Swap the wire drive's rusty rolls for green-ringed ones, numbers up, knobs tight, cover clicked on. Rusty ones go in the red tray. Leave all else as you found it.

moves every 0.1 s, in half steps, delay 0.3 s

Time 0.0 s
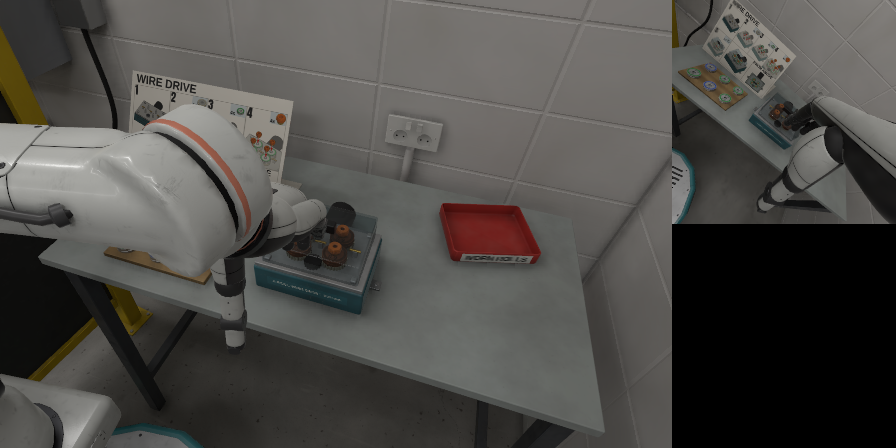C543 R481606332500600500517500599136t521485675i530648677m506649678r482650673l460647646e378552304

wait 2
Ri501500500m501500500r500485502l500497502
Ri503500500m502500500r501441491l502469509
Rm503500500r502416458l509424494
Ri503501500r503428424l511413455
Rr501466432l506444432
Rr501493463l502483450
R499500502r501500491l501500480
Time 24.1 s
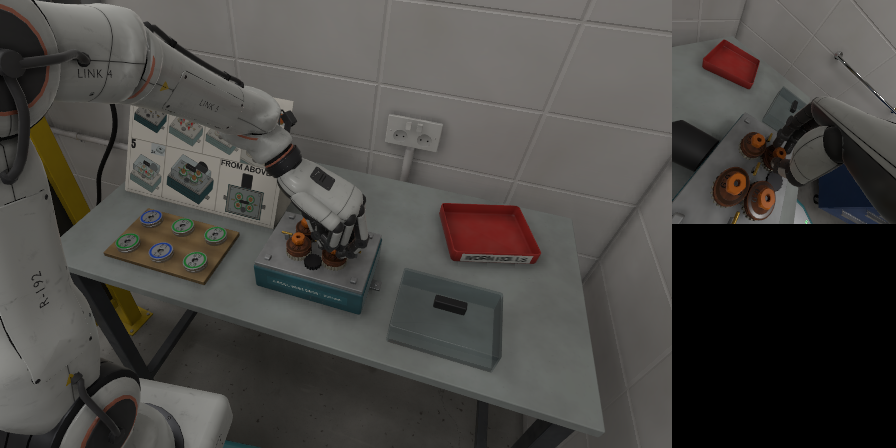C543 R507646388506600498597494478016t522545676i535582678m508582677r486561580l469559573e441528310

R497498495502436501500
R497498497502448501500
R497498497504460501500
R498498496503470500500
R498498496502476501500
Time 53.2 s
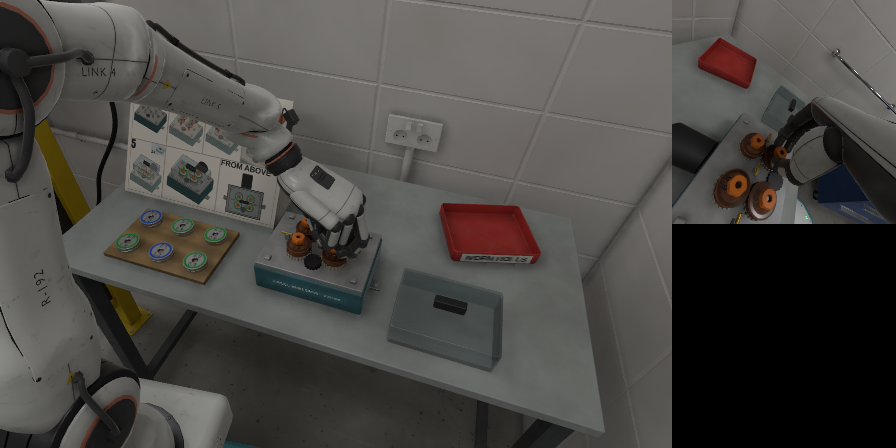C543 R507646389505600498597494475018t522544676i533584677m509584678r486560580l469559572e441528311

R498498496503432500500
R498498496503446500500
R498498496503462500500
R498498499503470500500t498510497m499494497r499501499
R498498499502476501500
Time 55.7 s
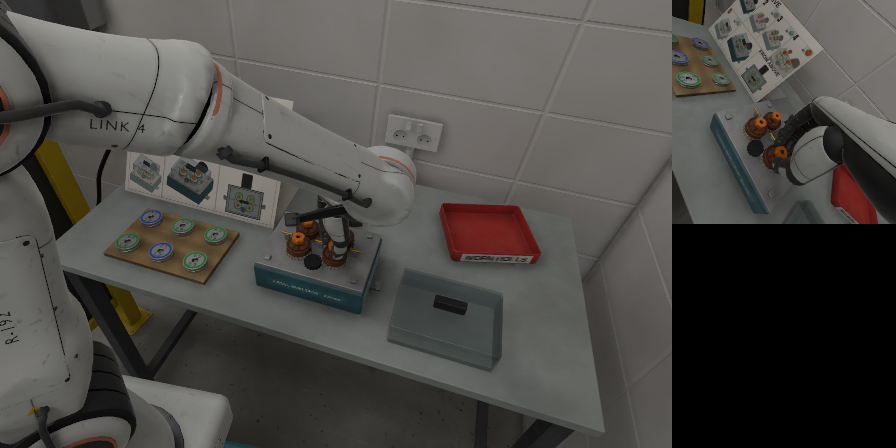C543 R507645388501600506469494595018t521545676i533584677m508585678r485561579l469560572e450528305

R502486501496428505500
R513474506497460503500
R533466514496494502500
R564474527496516502500
R593490541499526502500
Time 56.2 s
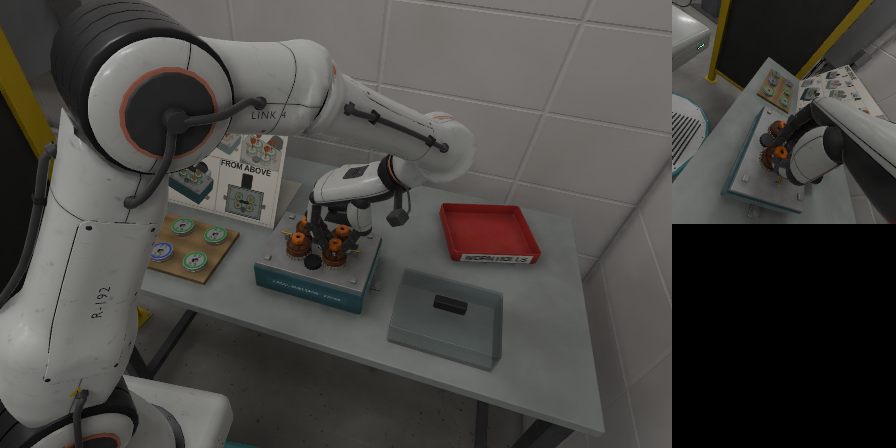C543 R507644388496600504407495537018t520545676i533584677m508585677r485561579l469560572e469538321

R611500548499530502500
R611502548500532500500
R605510546501530498500
R598520542503528497500
R578542534504524495500
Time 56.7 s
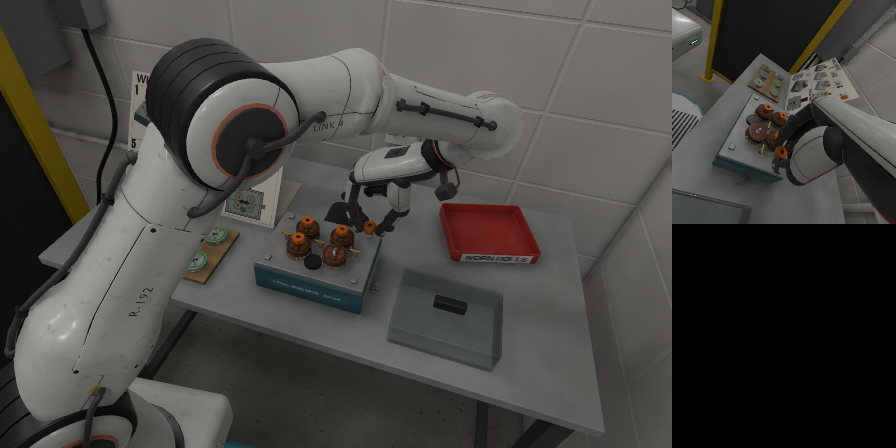C543 R527639397494600502412494547018t520545676i533584677m508585677r485561579l469560572e482547328

R558562524504518495500t499511497i500496499m500493497
R531578513
R512584505
R501582498503502497500
R497574497
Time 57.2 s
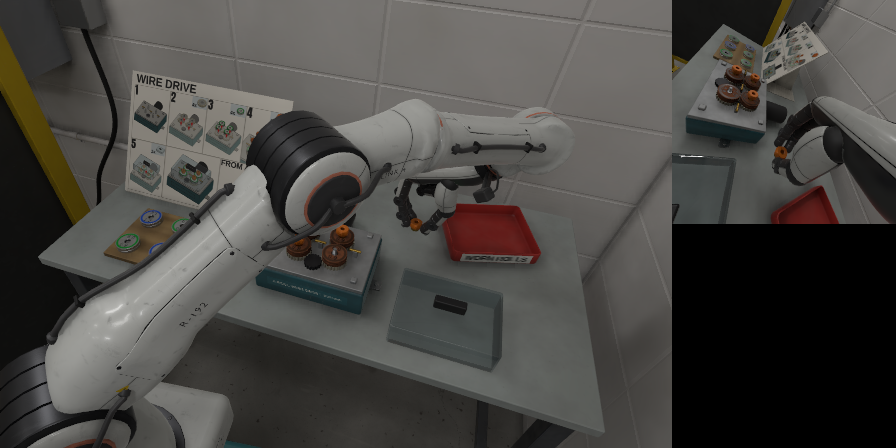C543 R551648408494600503425493566018t520545676i533584677m508585677r485561579l469560572e497566334

R498556499
R498534499t501511497
R498514499
Rt501510497
Rt501506498i499498500m500495498
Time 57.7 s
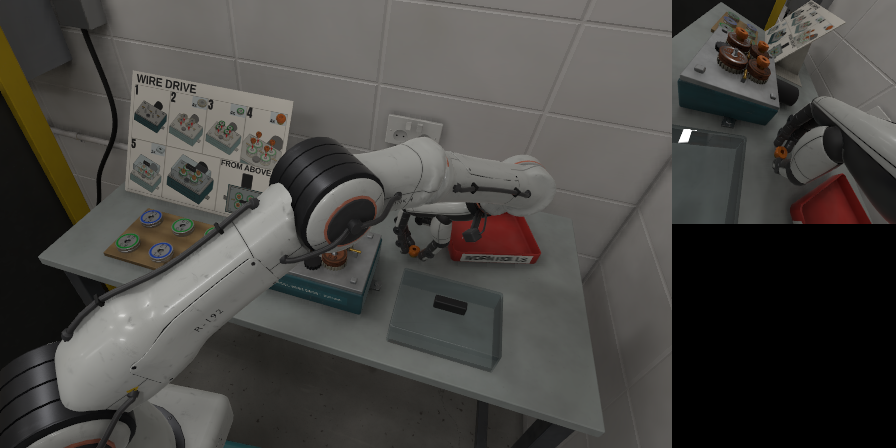C543 R552669408495600504426493567018t519545676i534584677m508585677r485561579l469560572e501574336

hold
hold
Rt500503499i500499499m500498499
R497496497t499500500i500500499m500501500l500500501
Rt500499500i500501500l500500501
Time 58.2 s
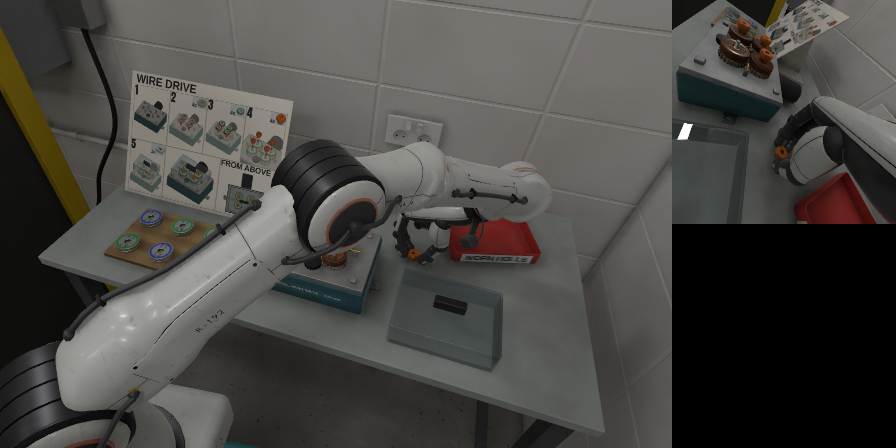C543 R552671409495600504426494567018t520545676i534584678m508585677r485561579l469560572e502574336

R498494499t500499500i500502500m500502500l501500500
R498494499t500498500i500503500m500502500l501500500
R498494499t500496500i500504500m500504500
R497476497t501491500i500512500m500511500r500498506l501498505
R497452497498500499500t501486500i500516500m500516500r500498505l500499505
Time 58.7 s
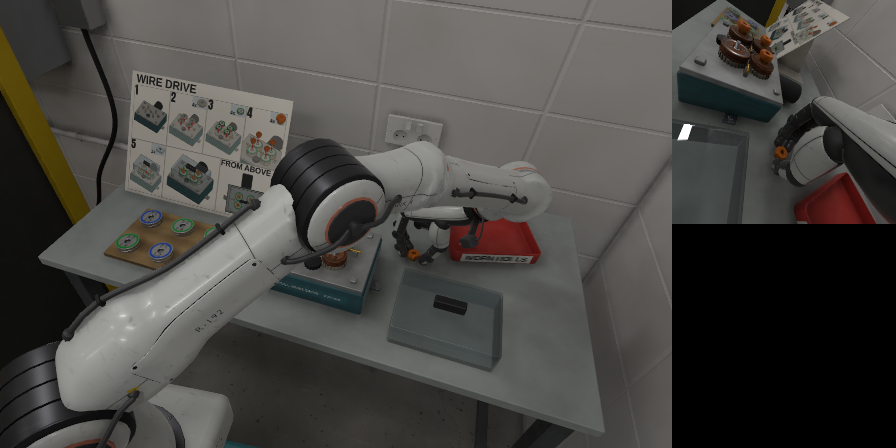C543 R552671408495600504426494567022t520543676i534585678m508587678r485561579l468560573e501574336

R498422499498500496500t501490500r501497510l501498505
R497402500m501507500r500499506l502497505
R488400495497516497500r500500505l502497505
R476418491496538499500t501499501i500501501r500500503l501499505
R467434486497550497500r500500503l500500503
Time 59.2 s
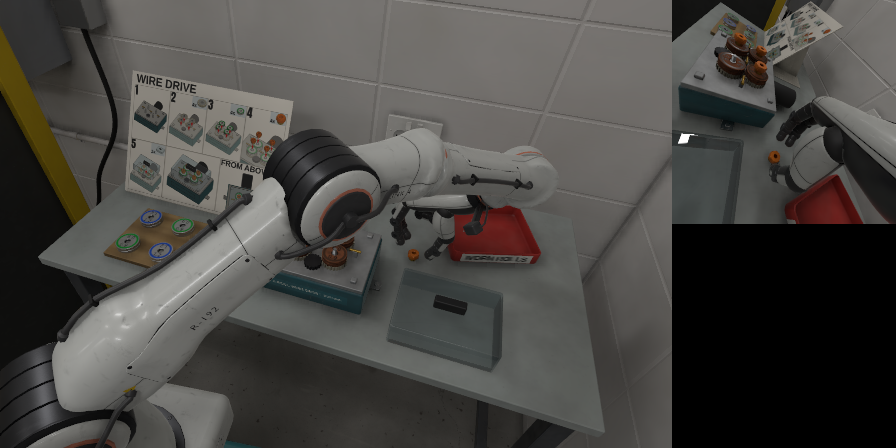C543 R553661408497600504426495567050t521530676i534602677m508602678r485559585l469558577e499569335

R464454483498560499500l500500502
R460472482498566499500r500499502
R458484481498570499500
R456488481498574499500
R457492480498574499500
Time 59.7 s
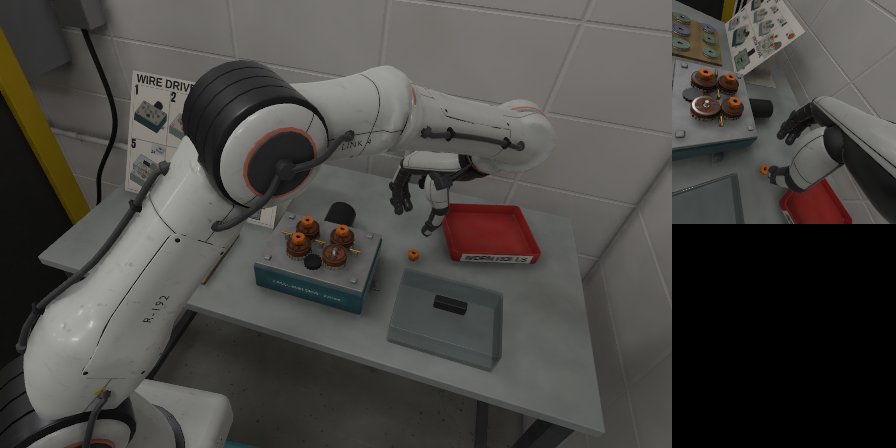C543 R547641406499600502454498589054t521528677i534604678m509604678r486558592l470555584e484547325

R458496481500568497500
R464498483500558497500
R470498486500552497500
R475498490498544496500
R476500491497536497500
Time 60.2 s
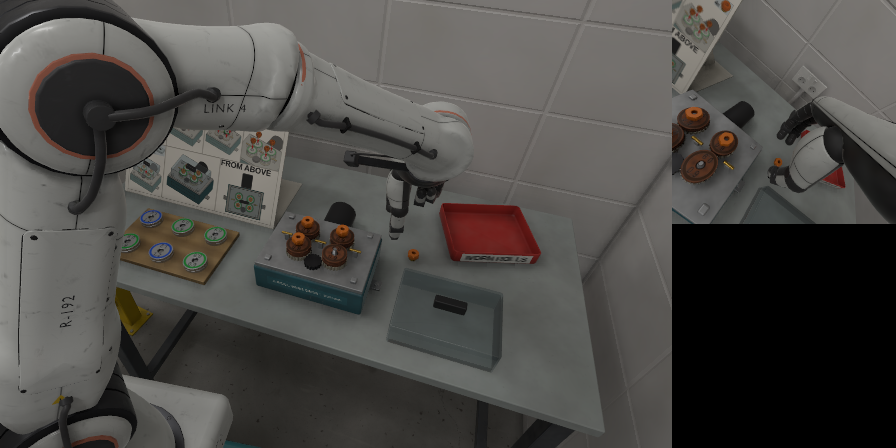C543 R536638401499600500521500598054t522528677i534604678m509604678r486557593l470555584e459531312

R479500493498532499500
R482500493498530499500
R482498493498530499500
R482498493498530499500
R482498493498528499500
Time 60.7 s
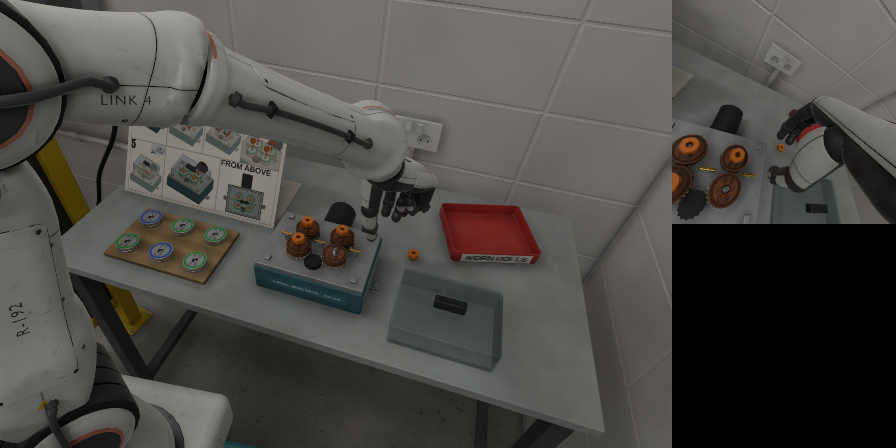C543 R529638398500600500559500581054t522528677i534604678m509604678r486557593l470555584e447528305

R482500493498528499500
R481500492498532499500
R479502491497536500500
R476500491497542500500
R471500489497554500500
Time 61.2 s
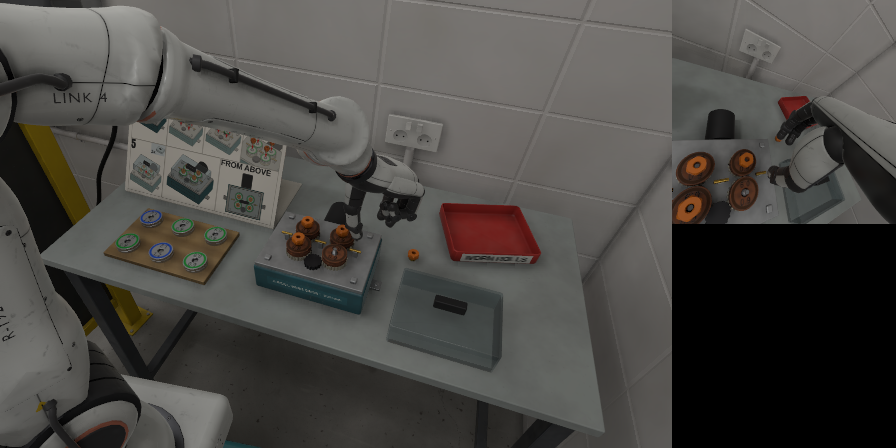C543 R524638396500600501580499561054t522528677i534604678m509604678r486557593l470555584e442527302

R467500486498562499500
R463500482497570497500
R457502480496580499500
R456510481496580502500
R462532484496568502500
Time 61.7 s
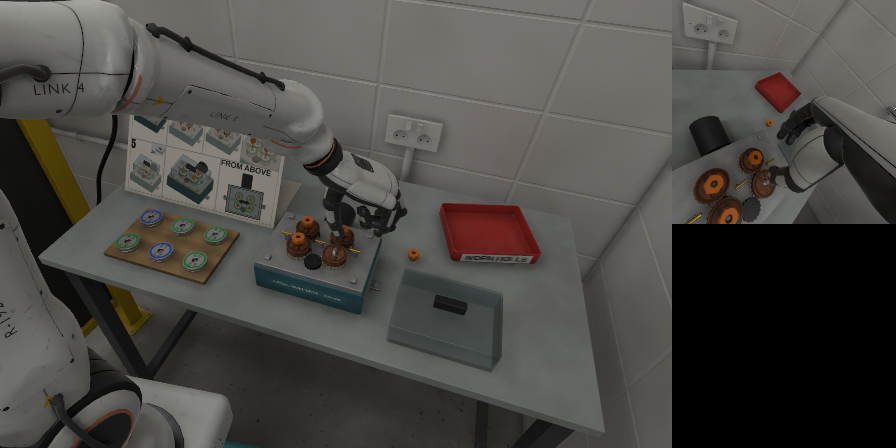C543 R517638393500600502598500518054t522528677i534604678m509604678r486557593l470555584e439527302

R473552488496548502500
R487558494497524503500
R496548499497506503500
R500526497
hold
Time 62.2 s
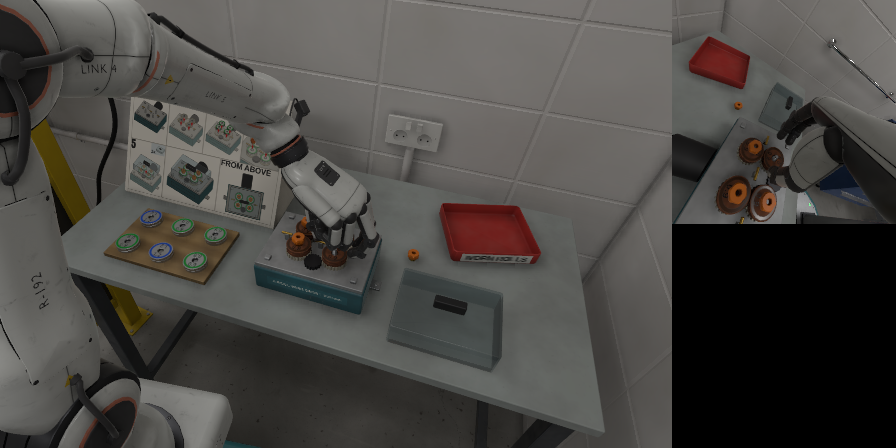C543 R507644389502600501589499455054t522528677i534604678m509604678r486557593l470555584e443529315

hold
R498498499
Rt500504500i500495500m500496500
Rt500506500i500494500m500495500
Ri500493500
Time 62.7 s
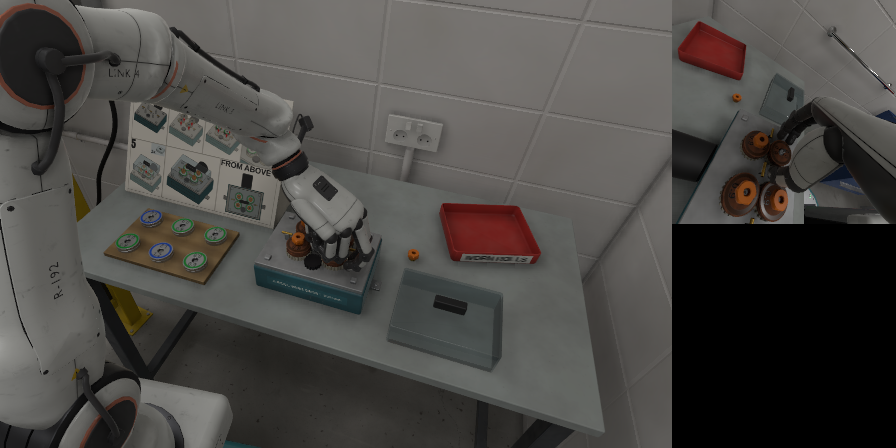C543 R507651389501600500588500452054t522529677i534604678m509604678r486557593l470555584e444530319

Rt500505500i500493500m500495500
Rt500500499i500499499m500495500
Rt500502499i500497499m499500500
Rt500510498i499494498m500497499r500501498l501501498
Rt501518496i499490498m500494497r500500496l501501496
R498492499t501521496i498488498m500492497r500500496
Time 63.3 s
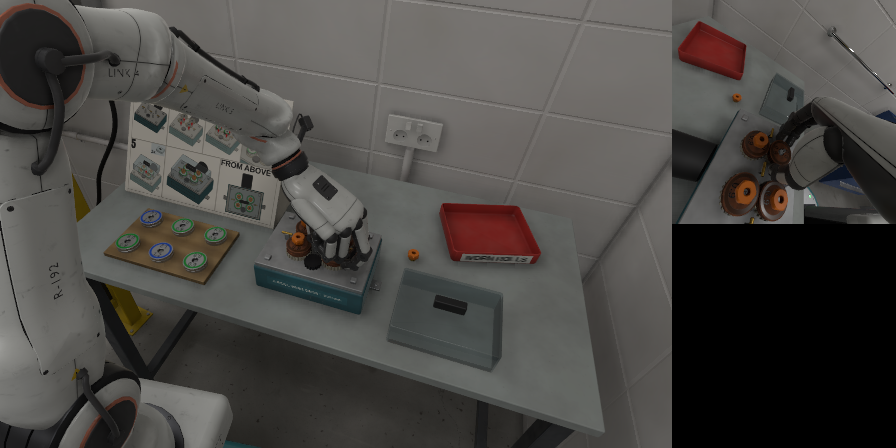C543 R507651389500600500588500453044t522533677i534598679m509598678r486557593l470555584e444530319

R500474497r500500496l501501496
R501454498i498488497m499492497r500500496l501501497
R504444501r500501496l501501497
R518446507500496500500t502519495r500501496l500501497
R549456525500488500500
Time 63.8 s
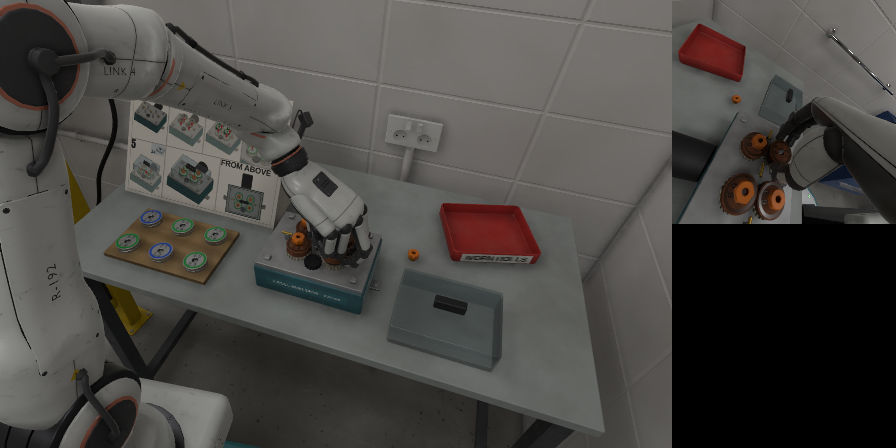C543 R506647389500600500588500453042t521535676i534598679m509598677r486557588l470557579e444530318

R581474541499482502500r500501496l500501497
R602488553499478502500
R609496557501476498500r499501497l500501497
R612498556503476497500r499501498
R612496556503476497500
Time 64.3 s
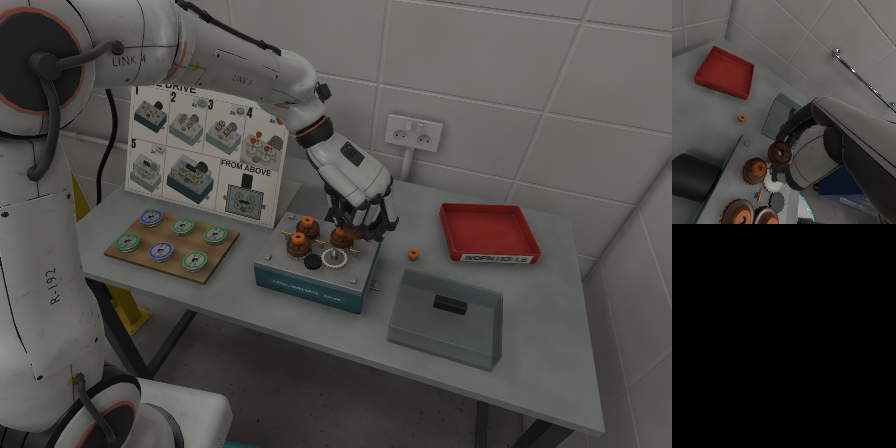C543 R519637395499600499592500462041t521535676i534597678m508598677r486558583l470558575e445530317

R612496559503476497500t503520496r500502498
R611498558503474497500
R611498558505474497500
R612496556505476497500
R609496557504476495500
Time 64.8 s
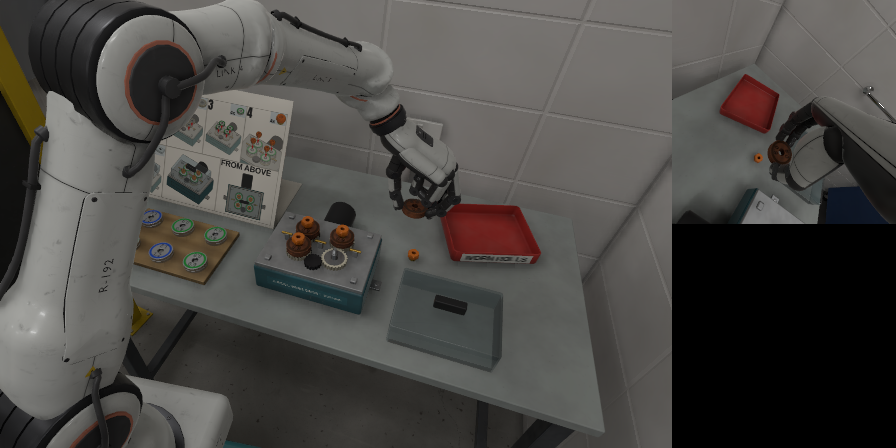C543 R550636411498600498599501484041t521535676i534597678m508598677r486560580l469559573e460538331

R607498555504476495500
R598504550505480497500
R588512547505482497500
R576522540504482495500
R567532535504484495500
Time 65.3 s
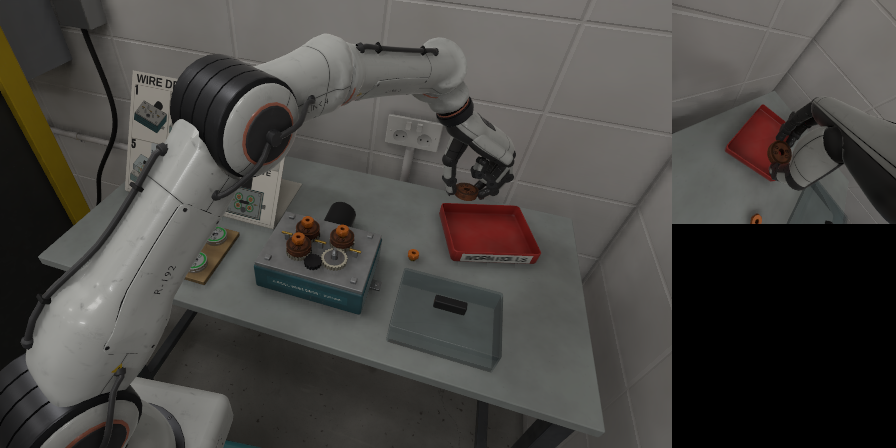C543 R580637427499600498600502507041t521535677i534597678m508598677r486560579l469559572e478555343

R554546529505490497500
R533566520504494498500
R518576510503496497500
R507568504
R500546503
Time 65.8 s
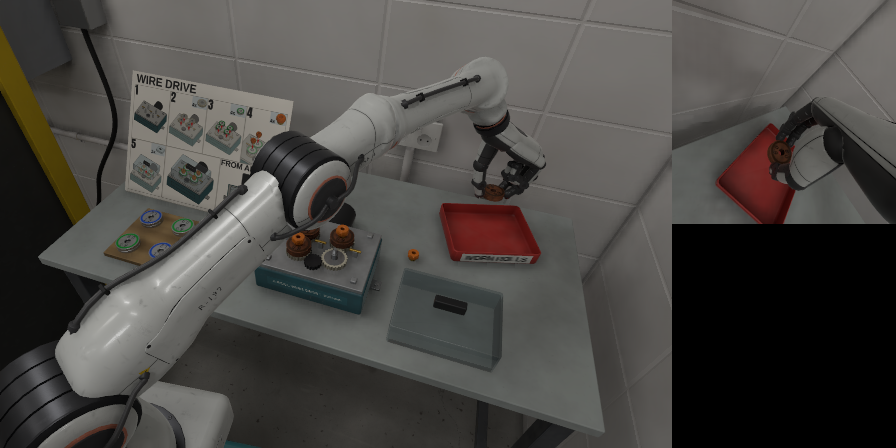C543 R598647436499600499598501521041t521535677i534597678m508598677r486560579l469559572e493581352

R497522500
R497504500
hold
hold
hold
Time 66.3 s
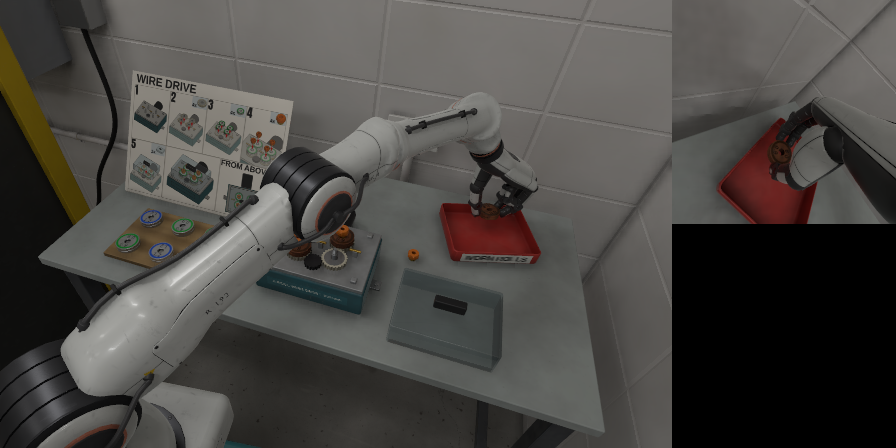C543 R600660437500600499598500522041t521535677i534597678m508598677r486560579l469559572e495587353

hold
R497494497
hold
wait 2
R496508499
R493522499
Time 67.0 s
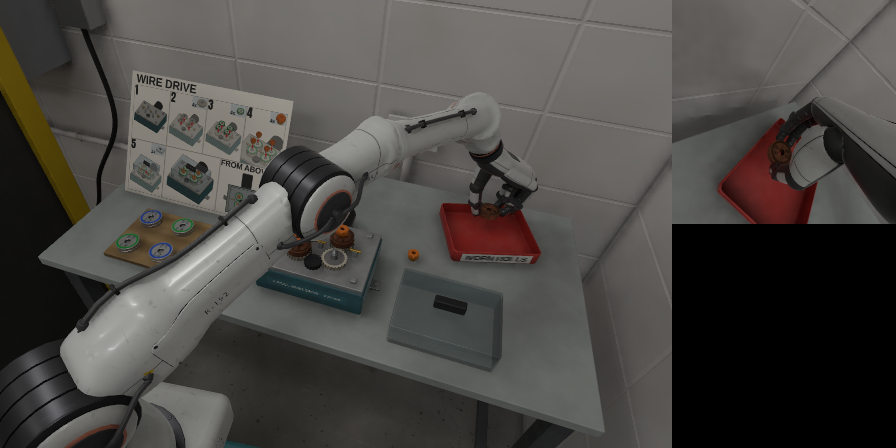C543 R600660437500600500598500522041t521535677i534597678m508598677r486560579l469559572e495587353

R493530499
R496528499
R497524497
R497520497
R498510499
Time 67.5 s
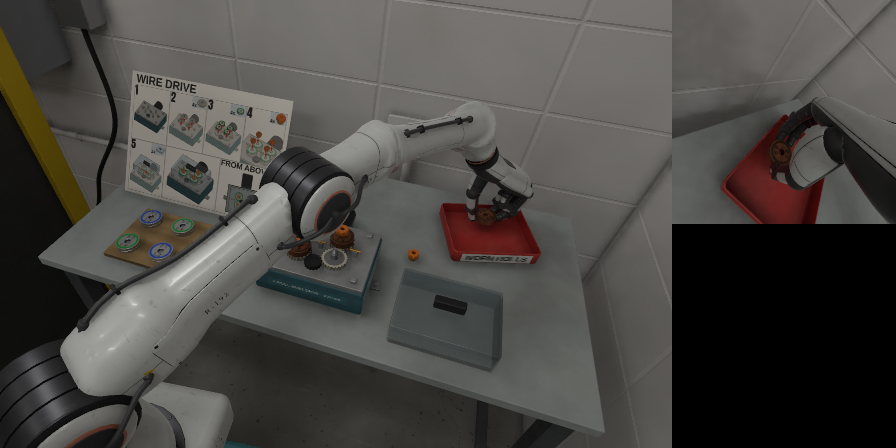C543 R599666438500600500598500522041t521535677i534597678m508598677r486560579l469559572e495587353

R498500499
hold
hold
Rt501510498i499494499m500496499
Rt500501500i500499500m500499500
R498494499t500499500i500501500m500501500
